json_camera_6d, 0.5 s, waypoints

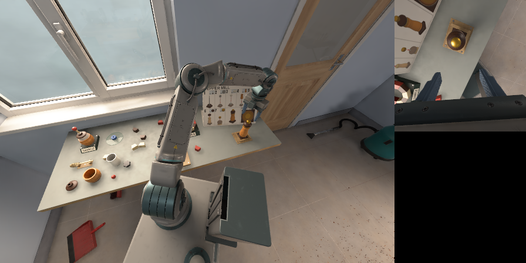R 299 -93 749, -1 63 78, 67 58 -46, 70. Base. Head -78 52. Camera 791, 0 -62 -78
{"arm": {"position": [0.299, -0.093, 0.749], "rotation": [0.740, -0.520, 0.427, 0.673, 0.582, -0.457], "gripper": 0.070}, "base": [0.000, 0.000, 0.000], "head": [-1.370, 0.901]}

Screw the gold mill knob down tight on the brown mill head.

{"done": true}
